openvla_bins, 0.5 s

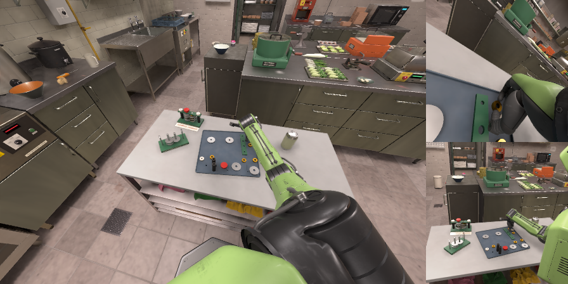R 219 -26 865, 9 70 71, 49 -65 58, 13, tips 17 27 107, 17 66 108, 6 43 75, -10 40 66. Head -28 49. Camera 633, 0 -66 -75

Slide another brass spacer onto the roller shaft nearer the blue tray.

127 128 128 128 128 128 17 128 131 126 129 123 126 128 128 127 128 128 127 128 128
